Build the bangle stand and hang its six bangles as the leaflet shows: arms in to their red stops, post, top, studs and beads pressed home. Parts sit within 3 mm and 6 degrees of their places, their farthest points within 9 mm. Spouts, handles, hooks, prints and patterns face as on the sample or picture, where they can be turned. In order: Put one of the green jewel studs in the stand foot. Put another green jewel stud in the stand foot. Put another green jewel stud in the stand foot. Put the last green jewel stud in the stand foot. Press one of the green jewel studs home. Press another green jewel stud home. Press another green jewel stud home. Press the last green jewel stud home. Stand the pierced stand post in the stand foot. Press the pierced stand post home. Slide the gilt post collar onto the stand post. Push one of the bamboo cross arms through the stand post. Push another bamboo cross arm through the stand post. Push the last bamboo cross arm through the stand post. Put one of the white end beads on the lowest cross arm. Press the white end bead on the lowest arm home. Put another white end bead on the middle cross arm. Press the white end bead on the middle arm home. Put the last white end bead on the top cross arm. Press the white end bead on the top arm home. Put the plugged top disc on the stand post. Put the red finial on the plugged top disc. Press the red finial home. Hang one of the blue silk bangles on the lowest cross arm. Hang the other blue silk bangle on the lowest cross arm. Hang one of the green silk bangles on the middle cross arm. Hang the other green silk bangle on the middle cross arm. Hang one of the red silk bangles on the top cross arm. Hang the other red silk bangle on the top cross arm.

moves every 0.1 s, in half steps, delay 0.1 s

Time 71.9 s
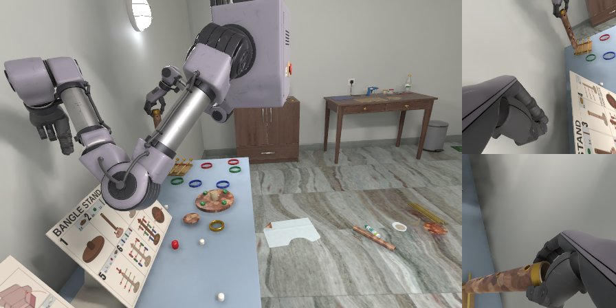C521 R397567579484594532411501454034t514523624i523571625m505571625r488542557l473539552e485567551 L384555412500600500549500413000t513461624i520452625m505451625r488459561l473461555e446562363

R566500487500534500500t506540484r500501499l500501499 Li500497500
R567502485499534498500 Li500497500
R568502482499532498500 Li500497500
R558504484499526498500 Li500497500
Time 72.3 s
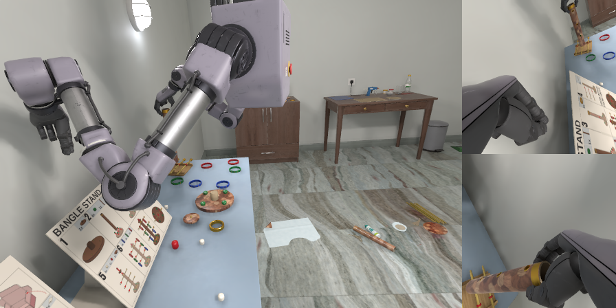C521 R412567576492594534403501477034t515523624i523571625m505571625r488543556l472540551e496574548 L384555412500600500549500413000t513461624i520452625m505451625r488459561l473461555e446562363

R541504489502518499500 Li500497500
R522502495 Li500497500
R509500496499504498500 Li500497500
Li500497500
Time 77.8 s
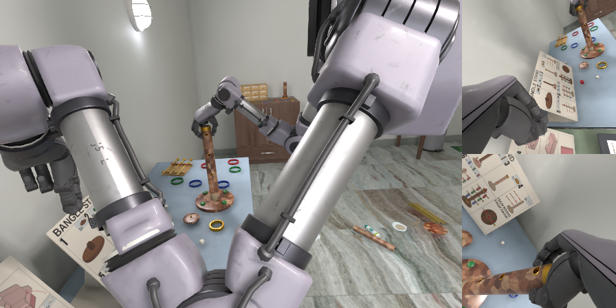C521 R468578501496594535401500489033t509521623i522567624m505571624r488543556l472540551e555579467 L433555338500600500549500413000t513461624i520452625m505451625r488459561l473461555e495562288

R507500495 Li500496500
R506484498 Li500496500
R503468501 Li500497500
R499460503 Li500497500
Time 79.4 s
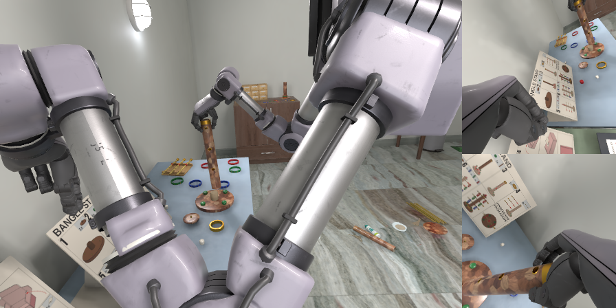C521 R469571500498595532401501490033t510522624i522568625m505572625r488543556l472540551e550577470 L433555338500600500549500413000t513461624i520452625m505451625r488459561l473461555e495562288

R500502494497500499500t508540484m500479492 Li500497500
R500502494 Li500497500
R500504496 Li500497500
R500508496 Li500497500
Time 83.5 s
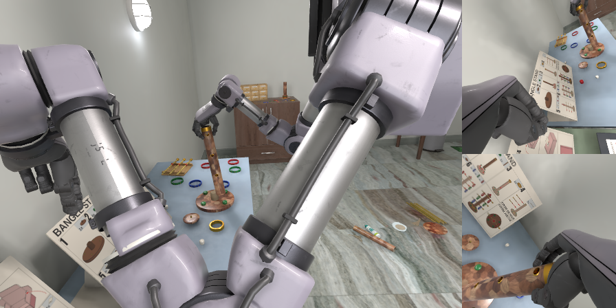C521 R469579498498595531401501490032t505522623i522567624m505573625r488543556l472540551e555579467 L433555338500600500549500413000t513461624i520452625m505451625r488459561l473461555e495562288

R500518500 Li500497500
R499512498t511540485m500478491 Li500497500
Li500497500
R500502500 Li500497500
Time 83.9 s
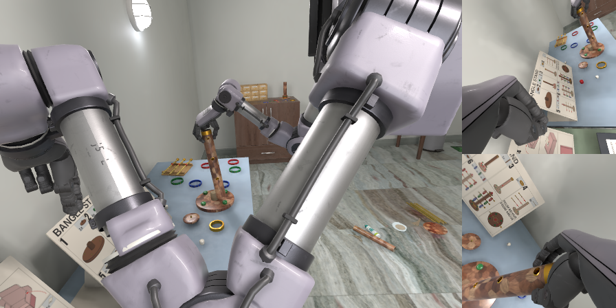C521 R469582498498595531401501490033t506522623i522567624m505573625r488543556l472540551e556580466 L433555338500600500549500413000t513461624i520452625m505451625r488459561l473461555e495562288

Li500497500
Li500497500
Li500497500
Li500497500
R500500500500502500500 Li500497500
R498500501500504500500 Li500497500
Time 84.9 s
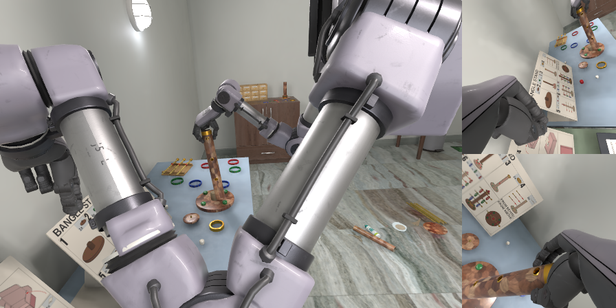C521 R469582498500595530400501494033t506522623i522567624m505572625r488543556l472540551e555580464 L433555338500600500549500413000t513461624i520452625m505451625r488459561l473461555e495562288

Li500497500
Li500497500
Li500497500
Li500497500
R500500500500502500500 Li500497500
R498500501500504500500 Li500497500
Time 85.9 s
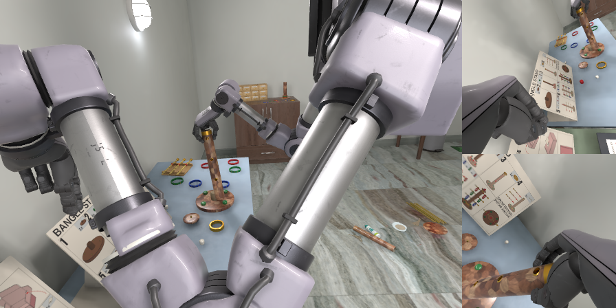C521 R469582498501595530400502498033t506522623i522567624m505572625r488543556l472540551e553580463 L433555338500600500549500413000t513461624i520452625m505451625r488459561l473461555e495562288

Li500497500
Li500497500
Rt508535488i499485495m500481493 Li500497500
Rt503515497i500494499m500492498 Li500497500
Rt500499500i500501500m500500501 Li500497500
Rm500501500 Li500497500
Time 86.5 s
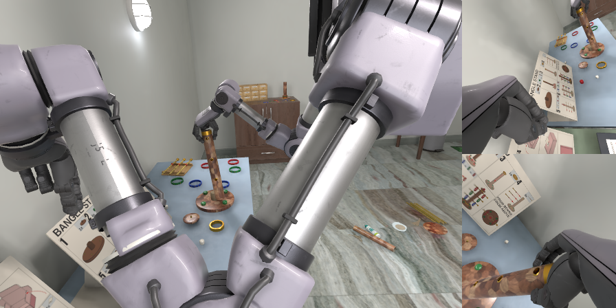C521 R469582498501595530400502499035t506521623i522568625m505573626r488543556l472540551e553581463 L433555338500600500549500413000t513461624i520452625m505451625r488459561l473461555e495562288

Ri500501500 Li500497500
Rt500500499m500501499 Lt501496499i500497500
Rt500499500i500502500m500502500 Li500497500
Rt502495500i501507500m500506500r500499502l500499502 Li500497500
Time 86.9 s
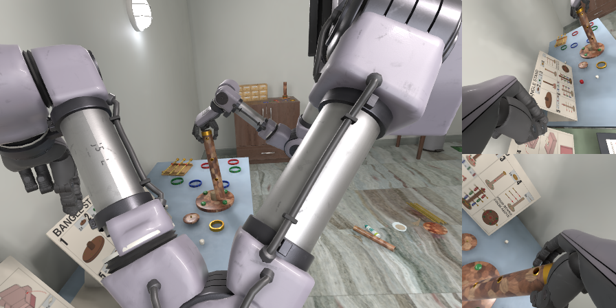C521 R469582498501595530400502499038t506519623i522569625m505575625r488543556l472540551e553581463 L433555338500600500549500413000t513461624i520452625m505451625r488459561l473461555e495562288

Rt506493501i501510500m500507500r500499505l500499504 Li500497500
Rt507496501i501507501r500499505l501498505 Li500497500
Rt506500501m500501500r500499505l500498505 Li500497500
R500496500t503499500i500502500m500501500r500499505l500499504 Li500497500
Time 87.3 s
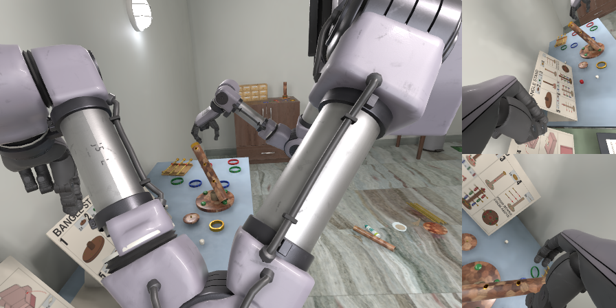C521 R469582498501595530400502499051t513514624i523578626m505582625r488541561l473538556e553581463 L433555338500600500549500413000t513461624i520452625m505451625r488459561l473461555e495562288

R500488500t502499500i500502500r500499505l500500503 Li500497500
R500474500m500499500l500500502 Li500497500
R500464500t501502500i500499500 Li500497500
R501456502496500500500t500505500i499495500m500495500l500500501 Li500497500
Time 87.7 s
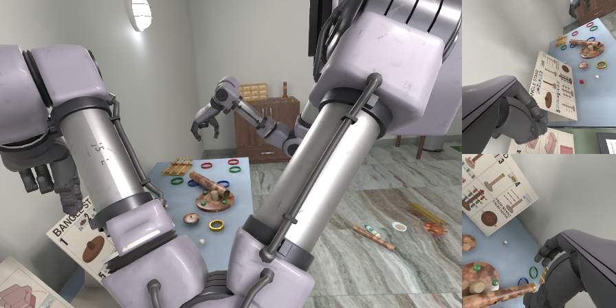C521 R469577498501595530400501499052t515513624i523580626m505581625r489540566l473537559e551579464 L433555338500600500549500413000t513461624i520452625m505451625r488459561l473461555e495562288

R500456504489502500500t500509500i499491500m500493500 Li500497500
R500468511481502501500t500511500i499489500m500490500 Li500497500
R501484513475502502500t500510500i499495500m500489500 Li500497500
R502500514470502502500t500503500i500495500m500495500 Li500497500
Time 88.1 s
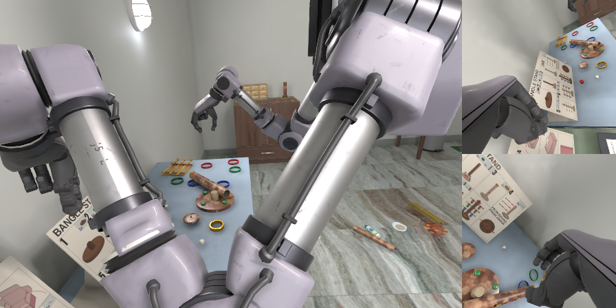C521 R469570499501598518400501500031t515524624i522569626m505571625r489540566l473538560e552574476 L433555338500600500549500413000t513461624i520452625m505451625r488459561l473461555e495562288

R503512512470502502500t500503500i500497500m500495500 Li500497500
R502514510477502501500m500498499 Li500497500
R502512506483502501500t501514497i499492498m500492498r500500498l500500498 Li500497500
Rt500501500i500499500m500499500r500499500l500499500 Li500497500
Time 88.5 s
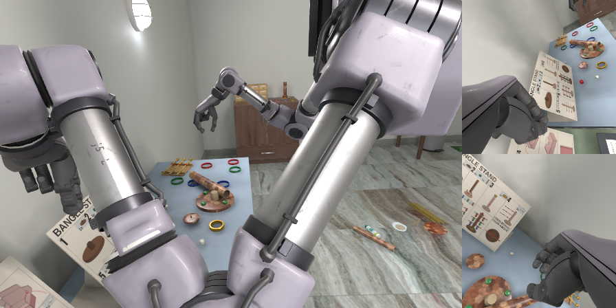C521 R469572501500600501400500501021t515529624i522565625m505565625r489540566l473538559e559568487 L433555338500600500549500413000t513461624i520452625m505451625r488459561l473461555e495562288

R500502500r500500501l500500501 Li500497500
Rr500500501l500500501 Li500497500
Li500497500
Li500496500
Li500496500 B501497497
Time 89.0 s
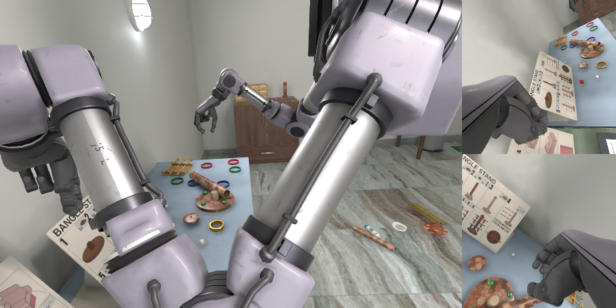C521 R469573501500600500400500501023t515528624i522565626m505565625r489540566l473537560e560568487 L433555338500600500549500413000t513461624i520452625m505451625r488459561l473461555e495562288

Li500497500 B503490491
Li500497500 B506482482
Li500497500 B509473474
R500498504 Li500497500 B511466467
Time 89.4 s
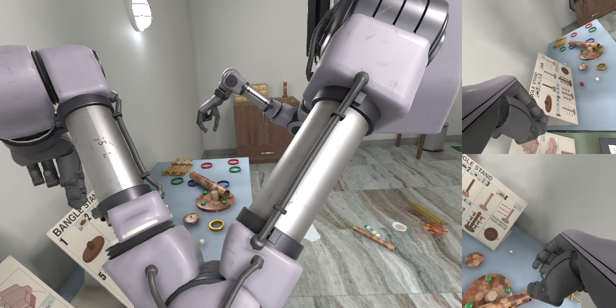C521 R474573510500600500400500505023t515528624i522565626m505566625r489540566l473537560e565568495 L431555348500600500545500411000t513461624i521451625m505451625r488459561l473461555e491562298

Li500497500 B513458460
Li500497500 B515452454
Li500497500 B516447449
Li500497500 B517442444
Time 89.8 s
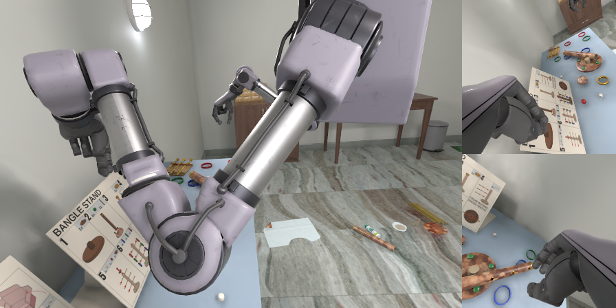C521 R491573540500600500401500517023t515528624i522565626m505566625r489540566l473537560e580568515 L429555385500600500534500406000t513461624i521451625m505451625r488459561l473461555e481562331

Li500497500 B518437440
Li500497500 B518435438
Li500497500 B519432435
Li500497500 B519433436
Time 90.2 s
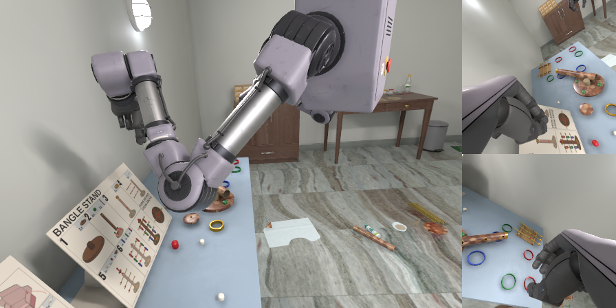C521 R523572581500600500406500535023t515528624i522565626m505566625r489540566l473537560e607568540 L433555439500600500516500401000t513461624i521451625m505451625r488459561l473461555e475562377

Li500497500 B519433436
Li500497500 B519432435
Li500497500 B518435438
Li500497500 B517440442
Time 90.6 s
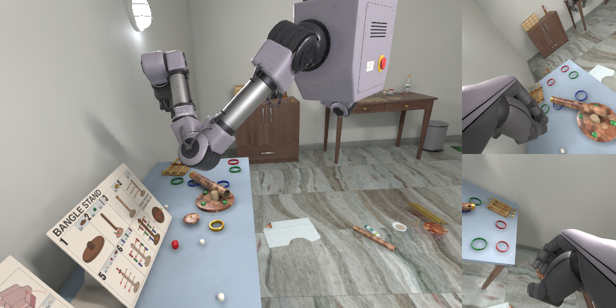C521 R564572616500600500415500552023t515528624i522565626m505566625r489540566l473537560e638568559 L449555495500600500497500400000t513461624i521451625m505451625r488459561l473461555e477562425

Li500497500 B516444446
Li500497500 B515450452
Li500497500 B514455457
Li500497500 B512462463
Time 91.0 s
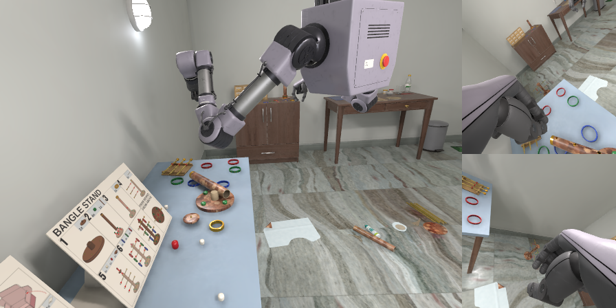C521 R602572638500600500424500565023t515528624i522565626m505566625r489540566l473537560e665568570 L469555536500600500481500402000t513461624i521451625m505451625r488459561l473461555e486562462

Li500497500 B510469470
Li500497500 B507476477
Li500497500 B505485485
Li500497500 B502493493
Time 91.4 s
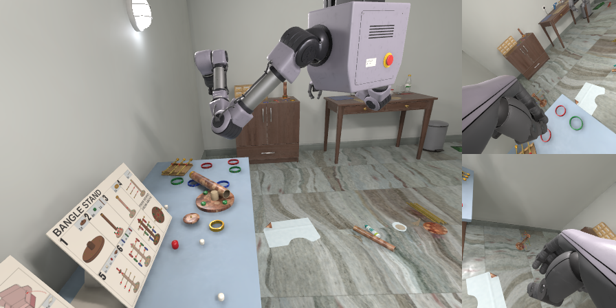C521 R624572648500600500430500571023t515528624i522565626m505566625r489540566l473537560e679568574 L483555557500600500473500404000t513461624i521451625m505451625r488459561l473461555e492562479

Li500497500
Li500497500
Li500497500
Li500497500
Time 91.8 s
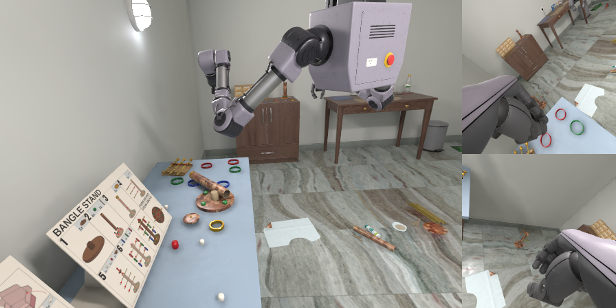C521 R625573648500600500430500572023t515528624i522565626m505566625r489540566l473537560e679568574 L484555558500600500473500404000t513461624i521451625m505451625r488459561l473461555e492562479

Li500497500
Li500497500
Li500497500
Li500497500
Li500497500
Li500496501
L499504498501496502500t500502500i501491502m500494501r500500501l500501501
L497510497501492502500t500517501i502477503m500481502r500501503l500501503
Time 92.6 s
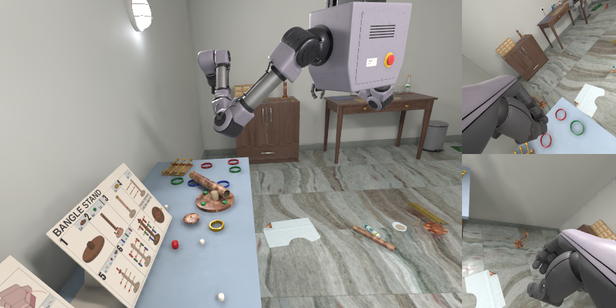C521 R625573648500600500430500572023t515528624i522565626m505566625r489540566l473537560e679568574 L484555558500600500473500404000t513461624i521451625m505451625r488459561l473461555e492562478

L495522493502482504500t500529500i503466501m500471501r500501505l500501504
L492532492504472505500t501527500l500501504
L492538491505468507500i502481497m500482499
L491542489504466509500i501493498r500500501l500500501
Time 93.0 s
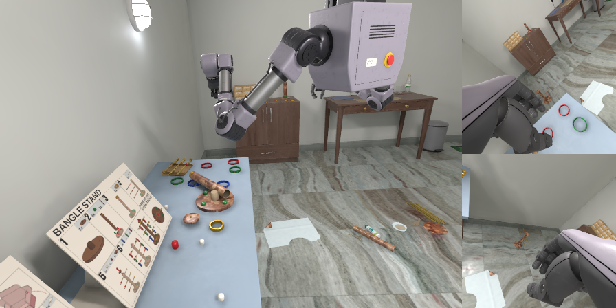C521 R625573648500600500430500572023t515528624i522565626m505566625r489540566l473537560e679568574 L482560557497600502488501401051t514488625i523420627m505423626r489460565l473463559e497567473

L491542489504464509500
L491542489506464508500t501500500
L489542489506464508500
L489542489504464509500
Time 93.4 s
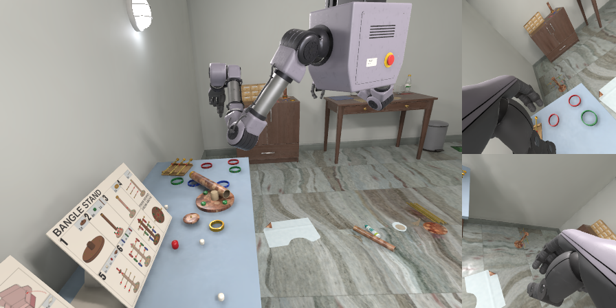C521 R625573648500600500430500572023t515528624i522565626m505566625r489540566l473537560e679568574 L480569554490599504514505401060t514491624i524416626m505416625r489460566l473462559e510576471

L490540491504464509500t500499500i500501500
L489542489504464509500
L489542489504466509500
L491542489504466509500
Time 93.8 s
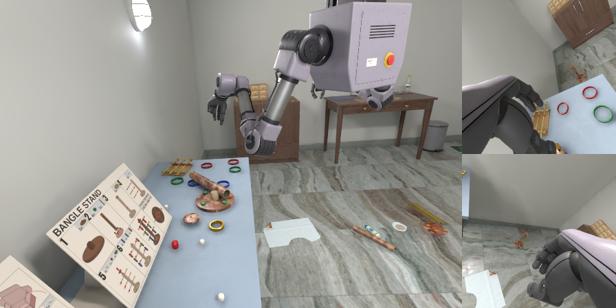C521 R625573648500600500430500572023t515528624i522565626m505566625r489540566l473537560e679568574 L477578552483598504540510409059t515490624i524416626m505416625r489460566l473462559e526584473

L492542491504464509500
L490544491504464509500
L490544491504464509500
L490542491504464509500
